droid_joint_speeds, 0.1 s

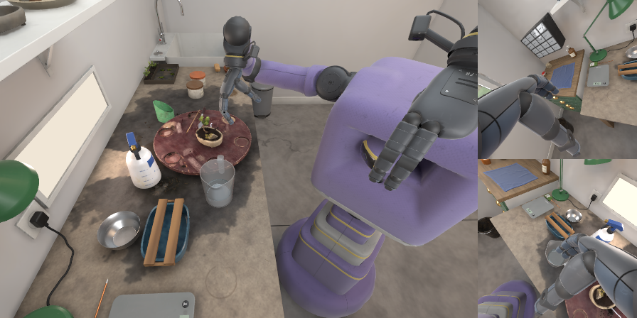R joints 34 80 13 118 103 -109 67, 348 -396 357, -25 50 -83, 84 -32 -44, 83, tips 17 -11 104, 26 92 107, 7 92 107. L joints 122 3 -60 75 70 -115 65, 477 -4 523, 0 0 -100, -100 0 0, 83, tips 17 11 104, 26 -92 107, 7 -92 107. Torso joints 347. Camera 792 -12 740, -53 -47 -71, -68 74 1

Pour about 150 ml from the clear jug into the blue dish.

[0.47, -0.05, -0.73, -0.10, 0.06, 0.00, 0.47, 0.00, 0.000, 0.000, 0.000, 0.000, 0.000, 0.000, 0.000, 0.000, 0.000, 0.00, 0.00, 0.00, 0.00, 0.00, 0.00, 0.00, 0.00, 0.000, 0.000, 0.000, 0.000, 0.000, 0.000, 0.000, 0.000, 0.000, 0.001]
